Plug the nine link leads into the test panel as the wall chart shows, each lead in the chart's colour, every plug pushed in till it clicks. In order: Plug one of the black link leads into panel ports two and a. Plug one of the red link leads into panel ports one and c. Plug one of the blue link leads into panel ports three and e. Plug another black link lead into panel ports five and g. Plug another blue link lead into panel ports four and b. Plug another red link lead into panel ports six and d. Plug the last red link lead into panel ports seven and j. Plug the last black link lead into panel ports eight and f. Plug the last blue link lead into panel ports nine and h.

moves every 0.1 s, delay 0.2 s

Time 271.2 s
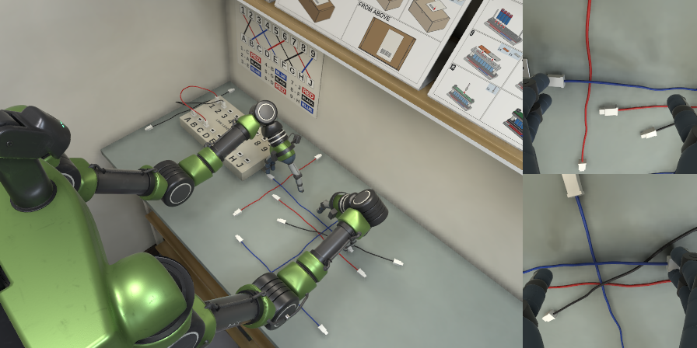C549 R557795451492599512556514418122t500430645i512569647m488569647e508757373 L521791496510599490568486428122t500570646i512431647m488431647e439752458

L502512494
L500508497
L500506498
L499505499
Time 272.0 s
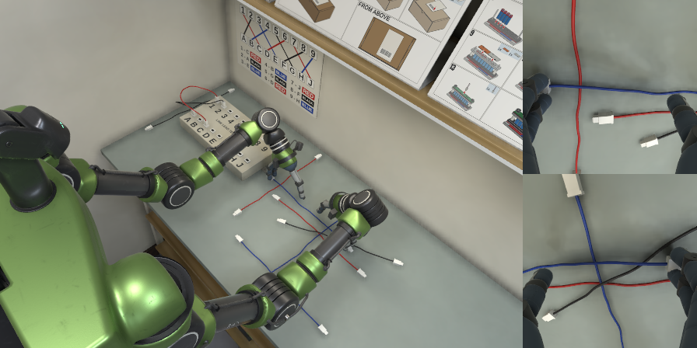C549 R557795451492599512556514418122t500430645i512569647m488569647e508757373 L522796493510599490567486427123t500570646i512430646m488431647e439753456

hold
Rm500501500
Ri500501500 Li500502501
L499499500
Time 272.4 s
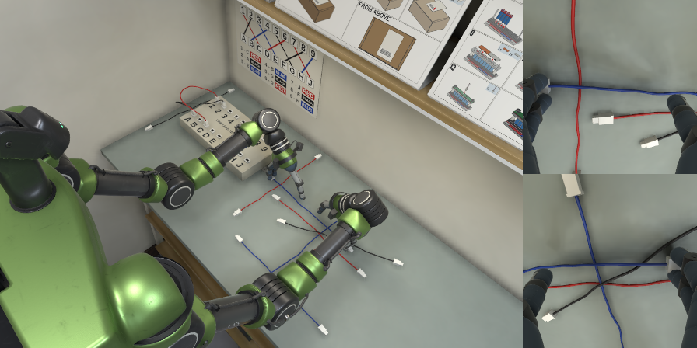C549 R557795451492599512556514418122t500430645i512569647m488569646e508757373 L522796493509599491567487427123t500570646i512430646m488431647e439753456

L499491500
L498486503i500502501
Rm500500501 L495482506
L493485507i500500499
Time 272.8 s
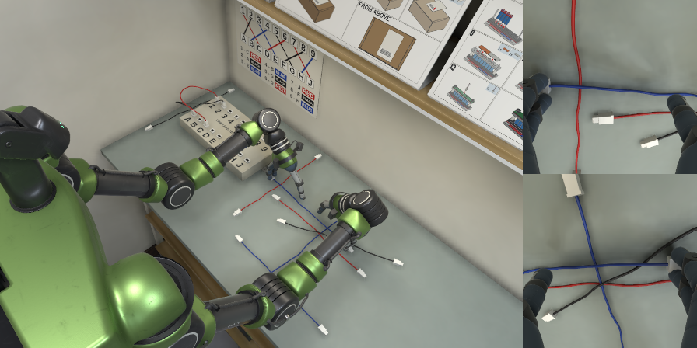C549 R557795451492599512556514418123t500430645i512570647m488570646e508757373 L522796493509599490567487427122t500570646i512431647m488431647e439753456

Rm500499501 L494490505i500499499
hold
Li500499500
hold
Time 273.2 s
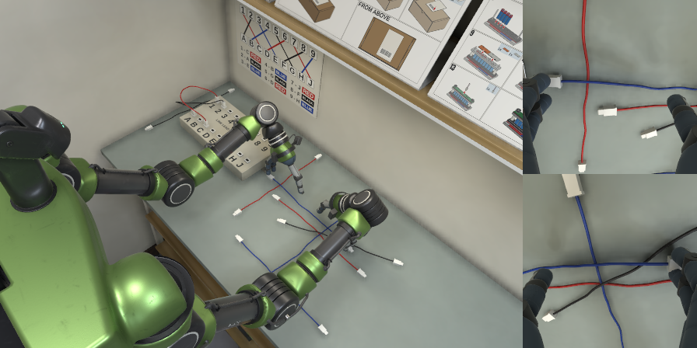C549 R557795451492599512556514418123t500430645i512570647m488570647e508757373 L521791495510599490567486427122t500570646i512432647m488431647e439752457

Ri500499500m500499500
L499500498
L502504495
L505508491
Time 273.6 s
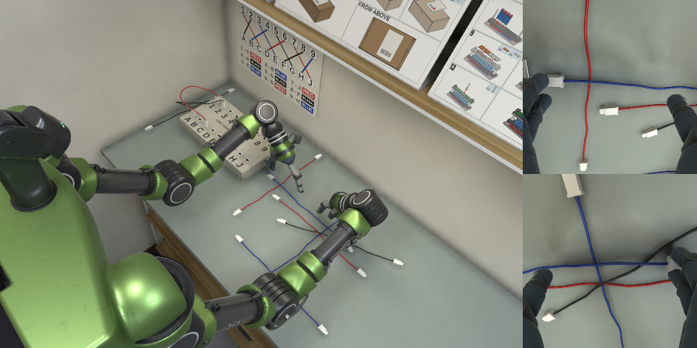C549 R557795451492599512556514418122t500430645i512569647m488569647e508757373 L521791495510599489567486427122t500570646i512431647m488431647e439752458

L505509492
L503508494501501500500
Ri500501500 L500506497
Rm500500499 L499505499
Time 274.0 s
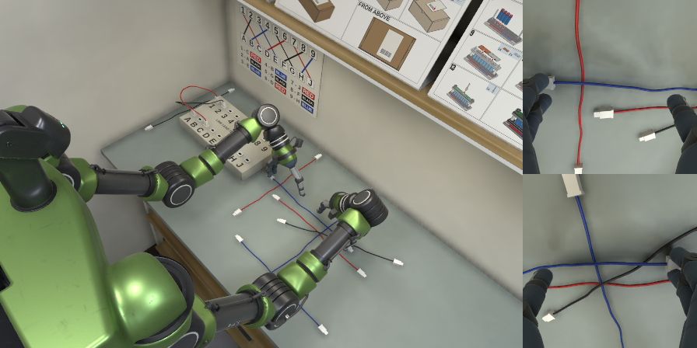C549 R557795451492599512556514418121t500430645i512568647m488569647e508757373 L522793493510599489567486427122t500570646i512431647m488431647e439752457

L499505499500500500500
L499505499
L499506499
L498507499
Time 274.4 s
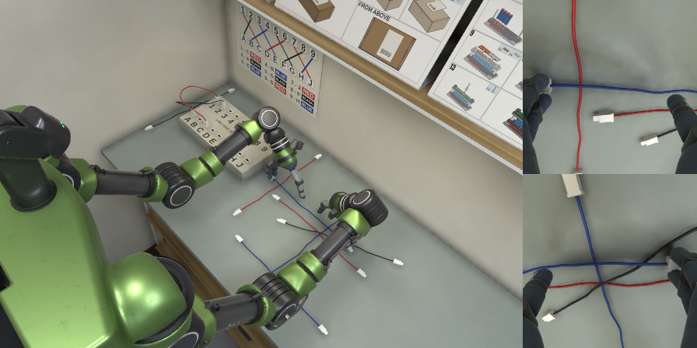C549 R557795451492599512556514418122t500430645i512569647m488569646e508757373 L522795493509599490567486427122t500570646i512431647m488431647e439753456

Ri500501499 L498507499
L498508499
Rm500500501 L498511498
L497513498
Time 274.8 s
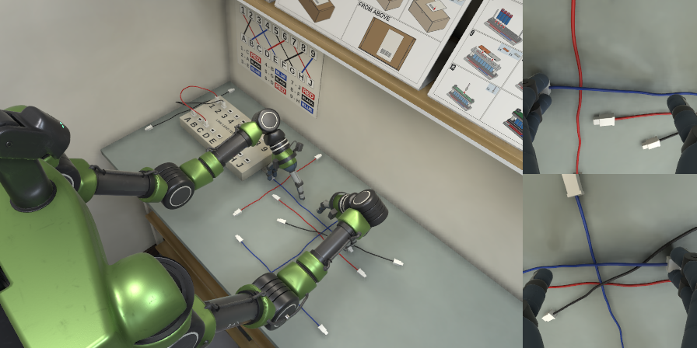C549 R557795451492599512556514418122t500430645i512569647m488569646e508757373 L522797493509599490567487427123t500570646i512431646m488431646e439753456

L497515498
L497517498i500502501
L497518498i500503501m500503501
L496518498
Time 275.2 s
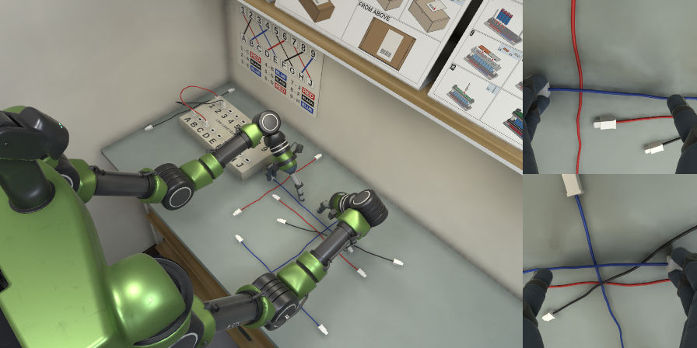C549 R557795451492599512556514418122t500430645i512569646m488569647e508756373 L522798493508599492567489426124t500570646i512429646m488429646e439753456

Ri500500501 Li500504502m500504502
L496515499i500505502m500505503
L497510499i500506503m500506503
L497504499
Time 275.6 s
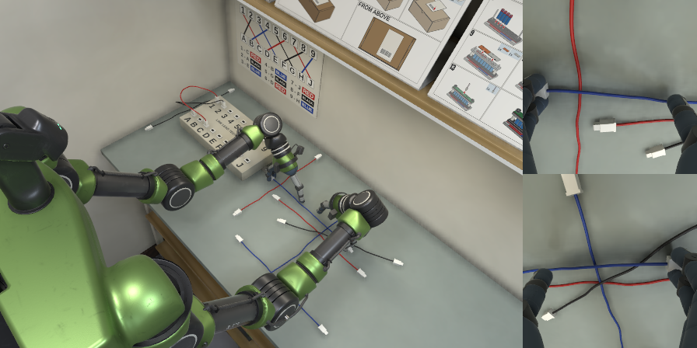C549 R557795451492599512556514418122t500430645i512569647m488569647e508756373 L522799493507600495567491426125t500570646i512428645m488428645e440753455

L498498500i500507503m500506503
L498493500m500507503
L499490499
Ri500500499 L500489499i500506502
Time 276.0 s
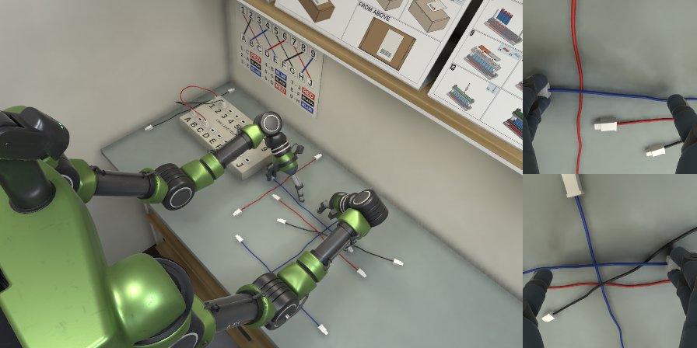C549 R557795451492599512556514418122t500430645i512569647m488569647e508756373 L522799493507600493567490426123t500570646i512430646m488430646e440753455

L500490499
Li500501500m500501500
Rm500500499 Lm500499500
Li500498499
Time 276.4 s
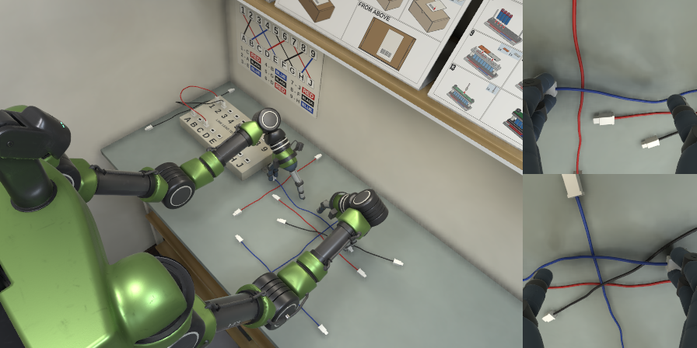C549 R557795451492599512556514418122t500430645i512569646m488569647e508757373 L522796493509599490567487427118t500570646i512435648m488435648e439753456

Li500497499m500497499
Ri500501500m500501500 Li500497499m500497499
Li500497499
R499498499 Lm500498499
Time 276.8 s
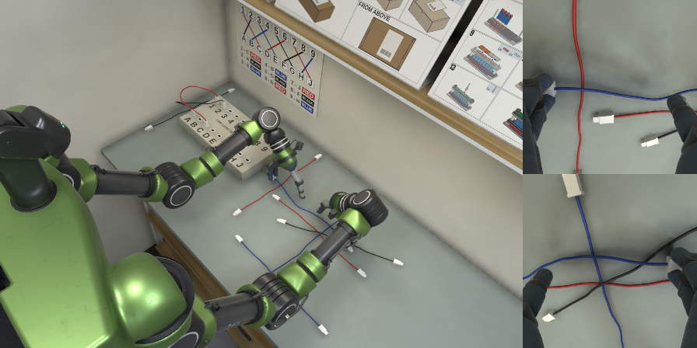C549 R557795451492599512556514418122t500430645i512569646m488569646e508757373 L522795493509599490567486427120t500570646i512434648m488434648e439753456

R499493499 L499494499i500498499m500498499
R499487500 L499487499m500498499
R498480501i500499501 L500480498
R497477502m500499501 L501477496m500499499
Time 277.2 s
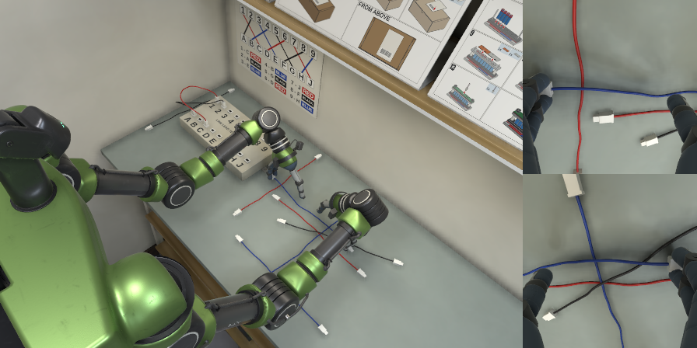C549 R557795451492599512556514418123t500430645i512570646m488570646e508757373 L522795493509599490567486427122t500570646i512431647m488431647e439753456

R497482502 L501482496
R498489501 L501489497
Ri500499500m500499500
hold
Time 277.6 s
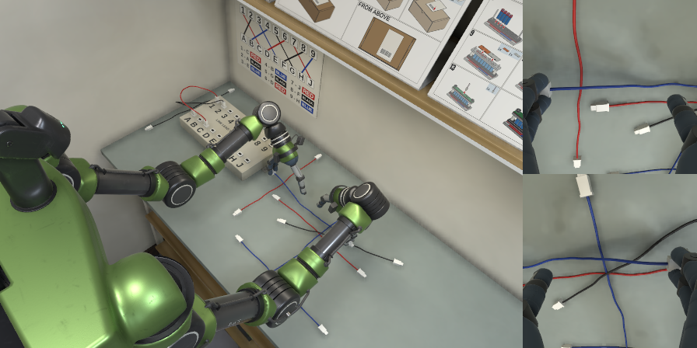C549 R556788452492599512556514418122t500430645i512569647m488569647e508756374 L523789492510599490567486427123t500570646i512430646m488430646e440752456

hold
Lm500501500
R499498500 L499498500
R500490501502503497500 L500491500502496497500i500501500
